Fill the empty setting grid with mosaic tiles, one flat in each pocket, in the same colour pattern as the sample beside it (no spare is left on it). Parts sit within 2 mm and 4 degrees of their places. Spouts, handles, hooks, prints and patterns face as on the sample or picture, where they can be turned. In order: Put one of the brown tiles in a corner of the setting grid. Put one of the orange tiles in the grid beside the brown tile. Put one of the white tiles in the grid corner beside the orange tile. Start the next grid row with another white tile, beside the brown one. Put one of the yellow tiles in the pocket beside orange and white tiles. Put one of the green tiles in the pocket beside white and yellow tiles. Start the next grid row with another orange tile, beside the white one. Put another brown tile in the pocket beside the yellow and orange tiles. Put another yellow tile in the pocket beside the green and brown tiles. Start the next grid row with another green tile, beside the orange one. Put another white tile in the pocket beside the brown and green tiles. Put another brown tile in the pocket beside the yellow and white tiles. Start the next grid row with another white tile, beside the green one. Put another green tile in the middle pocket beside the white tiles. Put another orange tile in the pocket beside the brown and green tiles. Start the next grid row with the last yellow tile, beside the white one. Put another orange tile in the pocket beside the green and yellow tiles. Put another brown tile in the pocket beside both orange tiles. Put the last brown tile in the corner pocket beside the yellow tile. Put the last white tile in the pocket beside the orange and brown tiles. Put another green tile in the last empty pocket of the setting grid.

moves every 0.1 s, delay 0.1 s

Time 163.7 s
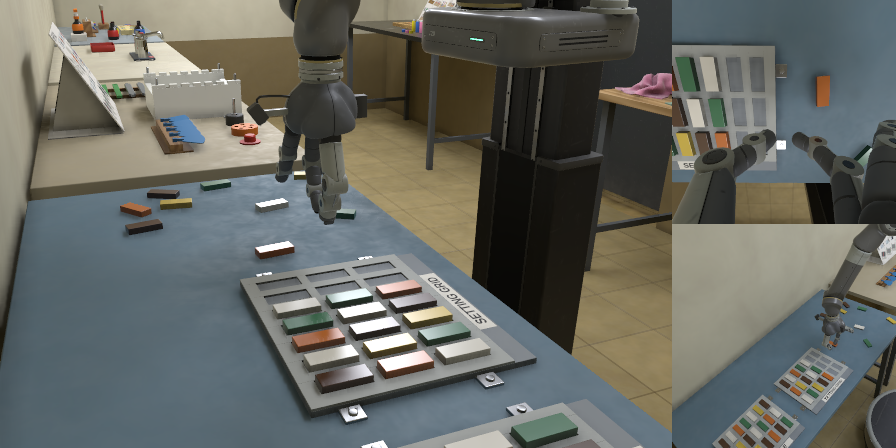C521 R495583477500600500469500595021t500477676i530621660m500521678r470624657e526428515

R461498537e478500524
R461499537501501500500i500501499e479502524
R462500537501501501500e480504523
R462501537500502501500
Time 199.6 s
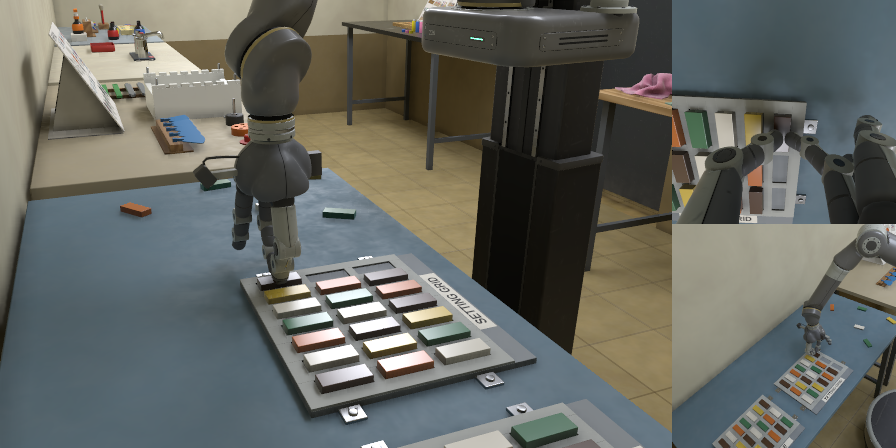C521 R484599454500600500464500593001t500487676i530603674m500511679r470596676e517449501

R500500500t500493500i500516489m500507499r500521487
Rt500491500m500510500r500522486
Rt500490501m500512501r500518486
Rt500494500i500505496m500507501
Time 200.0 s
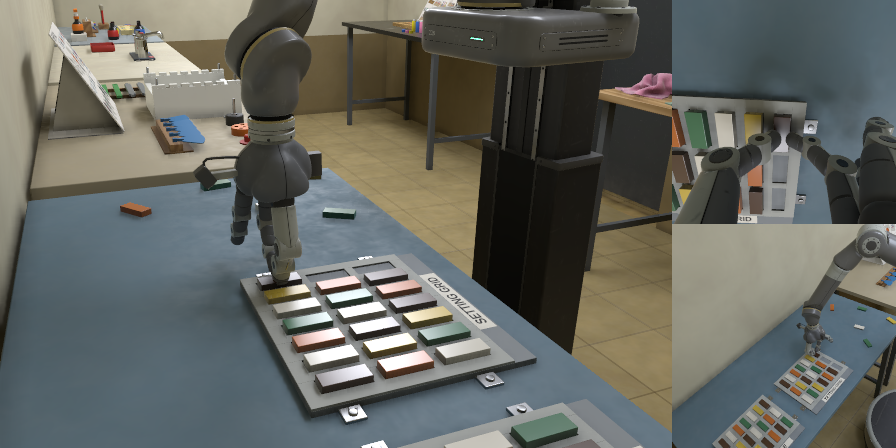C521 R484599454500600500464500593013t500481676i530615665m500517678r470617664e517449501

Ri500505496r500506495
Ri500505496m500500501
R500498500i500505496m500499500
R500494501500499500500i500505495m500499500
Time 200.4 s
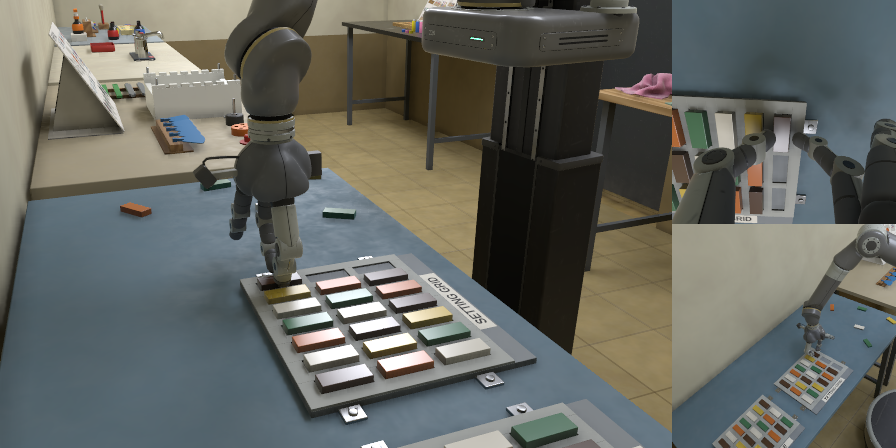C521 R484599454500600500464500593022t500477676i530619662m500522678r470625656e517449501

R500488504500498500500i500504496
R499482511501498500500i500504496
R498478521501497500500
R496478534500497500500e498475526
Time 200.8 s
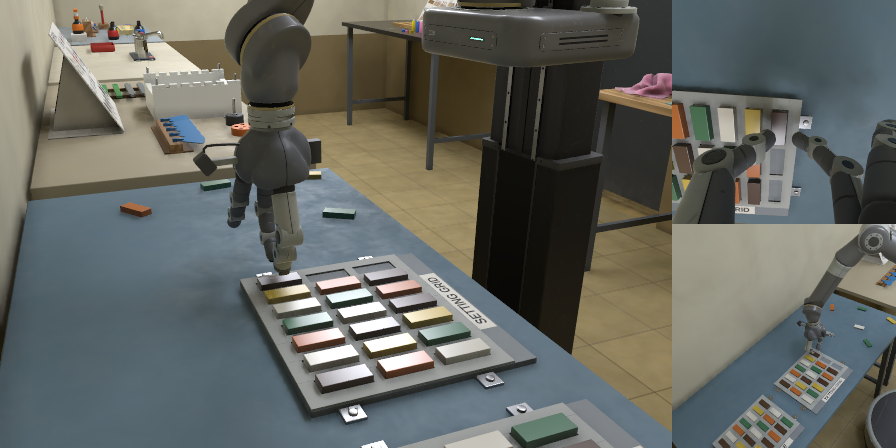C521 R483594456500600500462500592021t500477676i530620661m500521678r470625657e518445503

R495482544500498500500e496476531
R494487549500498500500
R494491550501497500500i500505496
R494494551501497500500
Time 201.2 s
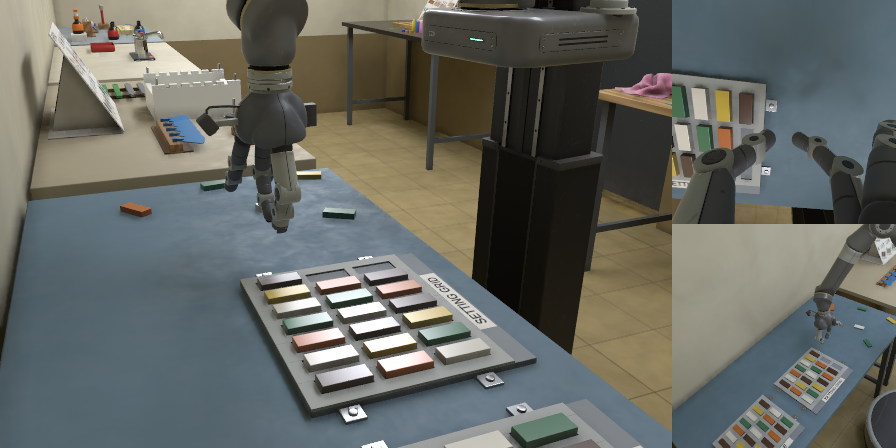C521 R481586477499600500458500591021t500477676i530621660m500521678r470625657e517432518

R494498552501498499500
R494500553501498499500i500501499
R493502552501497500500
R494504551
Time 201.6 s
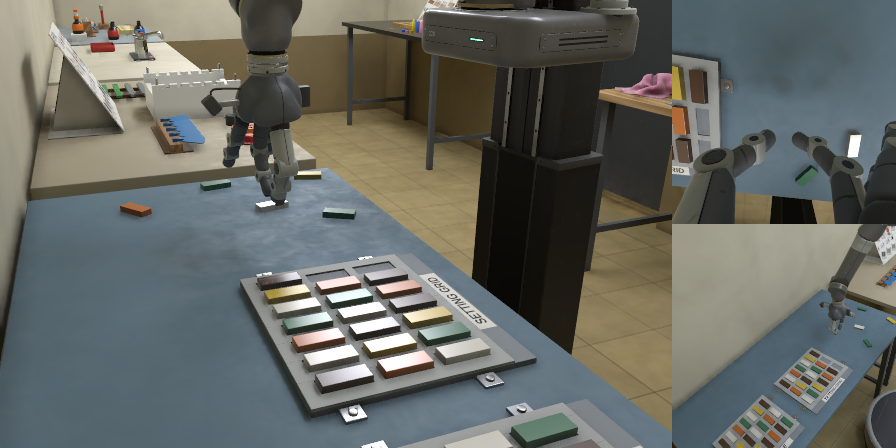C521 R478585500500600501454499589021t500477676i530625657m500521678r470625657e514428531

R494507551500498500500e488498529
R493509552500497500500e486501530
R494511548501497500500e487504526
R496513541501498500500
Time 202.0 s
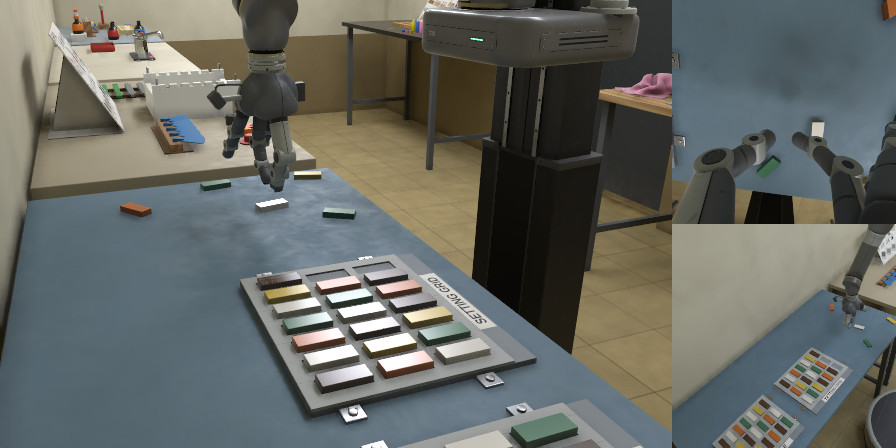C521 R475588523500600501450499587021t500477676i530625657m500521678r470625657e508428544

R496513532501498500500
R497513523501498500500
R498512514500498501500
R499509506
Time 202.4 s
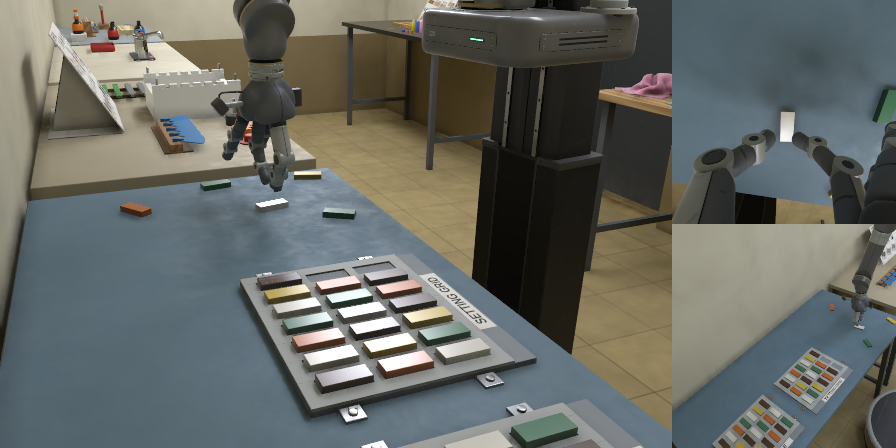C521 R473594536500600502447498585021t500477676i530625657m500521678r470625657e503432549

R501505503
R500502501501500500500
R500501500
hold
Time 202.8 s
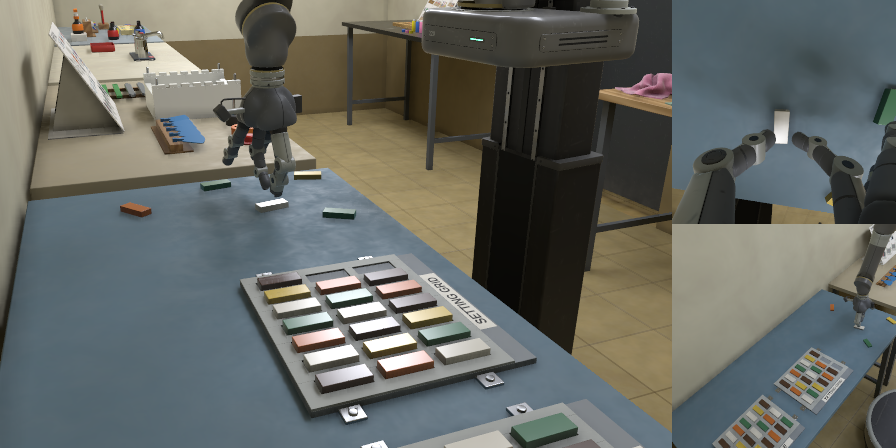C521 R473596537499600502447498585021t500477676i530625657m500521678r470625657e502433548

hold
R500506500t500504500m500495499
R500512499m500494499
R500512499t500504500m500494500
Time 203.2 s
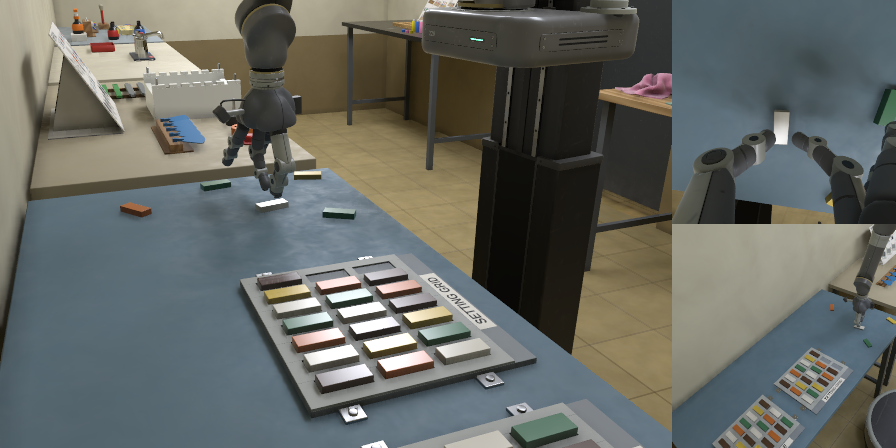C521 R473598537499600502447498585018t500478676i530625657m500519678r470625657e501435547

R499508500t500504500m500495500
R500505501t500504500m500496500
Rt500504500m500495500
Rt500504500m500495500
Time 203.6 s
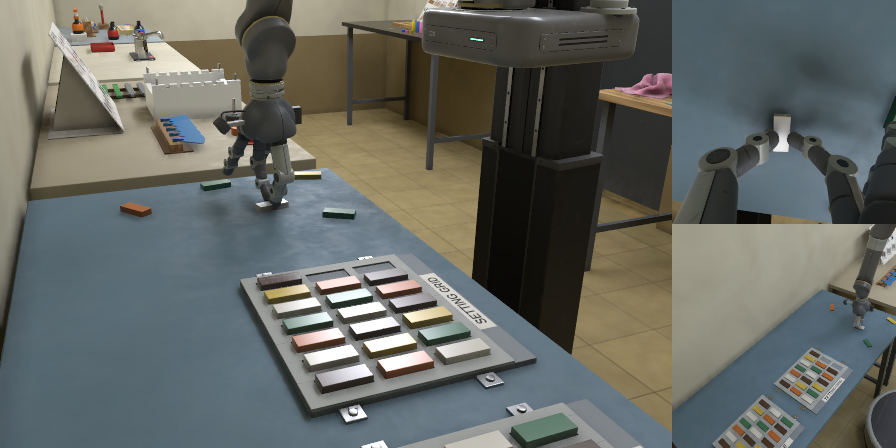C521 R473601537499600502447498585009t500482676i530625657m500514678r470625657e499437546

R500500500t500504500m500495500
Rt500505500m500495500
Rm500499499
Rt500504500
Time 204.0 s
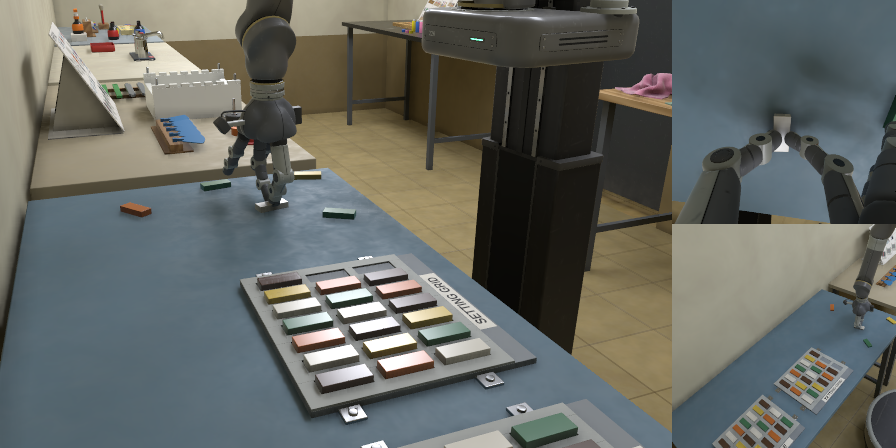C521 R473601537499600502447498585002t500486676i530625657m500510679r470625657e500437546

Rt500502499i500499501m500495498
R500499500t500504498i500496504m500489496r500497503
R500496500t500506497i500493506m500485494r500492507
R501491496500501500500i500492507r500491508
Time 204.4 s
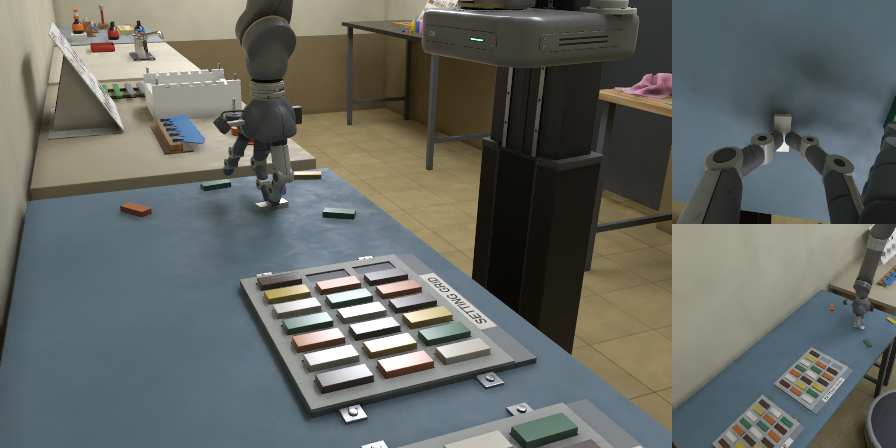C521 R473601537499600502447498585001t500486676i530623658m500510678r470624658e500436546

R504485490501503500500i500490508r500491507
R507481480501503500500i500492506r500491507
R510480471501502500500i500493505r500492505
R514482461501502500500r500492505
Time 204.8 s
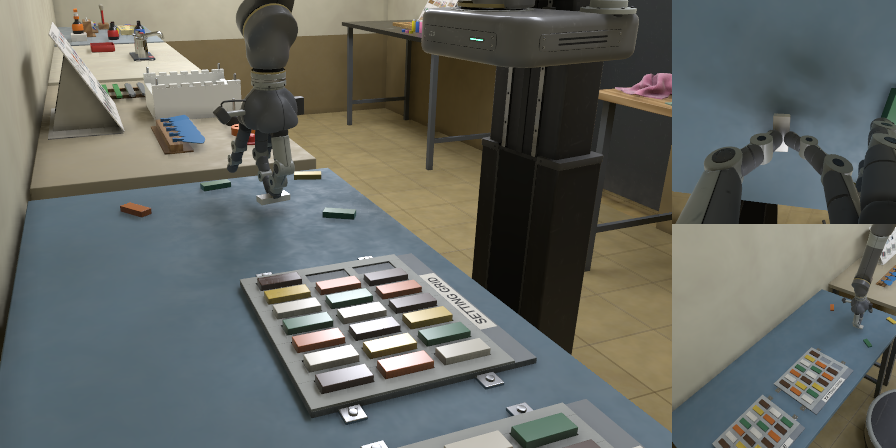C521 R475595532499600503449497586001t500486676i530613667m500510678r470614666e504432543

R517486454502503500500
R517489451502503500500i500497502r500493504e519495469
R517492450501503500500r500493504e517498473
R517494451e517501471
